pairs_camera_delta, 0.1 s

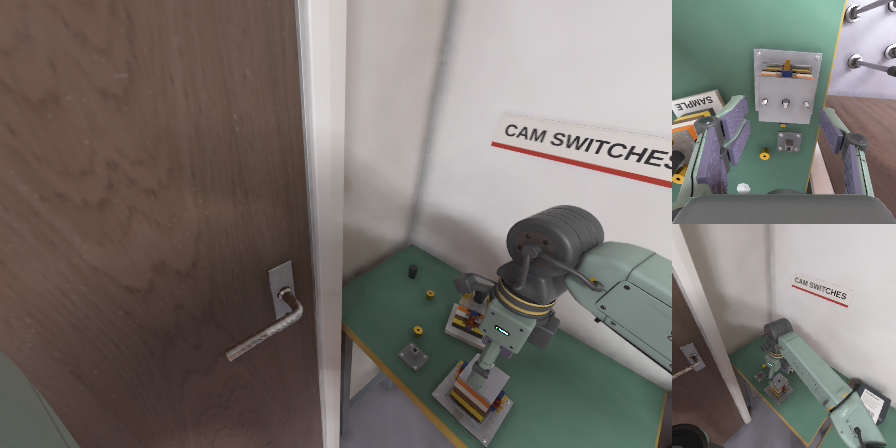R 247 223 445, 1 83 55, -73 38 -57, 74. Base. Camera 548, 0 -84 -55

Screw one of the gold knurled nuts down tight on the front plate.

position x=-13 y=-25 z=+13 rotation rx=+0.0 ry=-11.3 rz=-7.4 grip=-40 | base forward=+0 left=+0 turn_left=+0.0
